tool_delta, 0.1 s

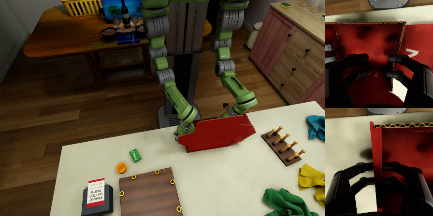R 109 906 473, 3 100 0, 99 -3 15, 5, tips 18 -12 128, 18 9 127, -18 9 127, -18 -12 127. L 305 856 500, -26 96 -5, 95 27 15, 39, tips 18 26 128, 18 -29 130, -18 -29 130, -18 22 126. Base. Camera 929, -2 79 61, 100 3 0

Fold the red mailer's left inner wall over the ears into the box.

R498500505500501500495t500507495i500487492m500486492r500516492 L502497490505502500508t500505502i500498500m500497500r500509504 B500500500
